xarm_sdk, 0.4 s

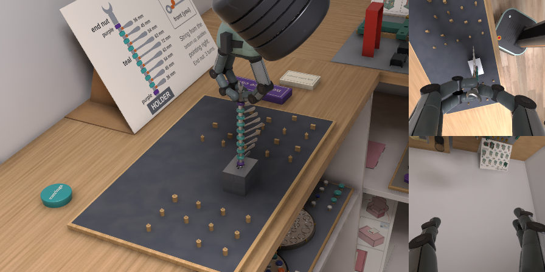R 102 -430 1647, 79 -46 -39, 52 85 5, 126, tips 0 -75 146, 12 74 147, -12 74 147. L 308 390 1011, 0 0 -100, -93 -37 0, 0, tips 0 10 129, 12 -7 131, -12 -7 130. Base. Camera -568 797 1537, 80 -30 -53, -38 -92 -5
right.set_servo_cartesian([101.9, -429.8, 1647.4, 172.3, 66.7, 141.4])
right.set_gripper_position(850)
right.move_thumb(0.0, -74.9, 145.6)
right.move_index(11.5, 73.6, 146.7)
right.move_middle(-11.5, 73.6, 146.7)
left.set_servo_cartesian([307.5, 389.5, 1010.5, 179.8, 0.1, -68.2])
left.set_gripper_position(0)
left.move_thumb(0.0, 9.7, 129.0)
left.move_index(11.5, -7.2, 130.6)
left.move_middle(-11.5, -7.1, 130.2)
base.move(0.0, 0.0, 0.0)

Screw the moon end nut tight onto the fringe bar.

right.set_servo_cartesian([101.9, -429.9, 1647.3, 172.2, 66.6, 141.3])
left.set_servo_cartesian([307.3, 392.1, 1010.4, 179.9, 0.1, -118.7])
left.move_thumb(0.0, 6.9, 128.2)
left.move_index(11.5, -4.6, 129.6)
left.move_middle(-11.5, -4.6, 129.4)
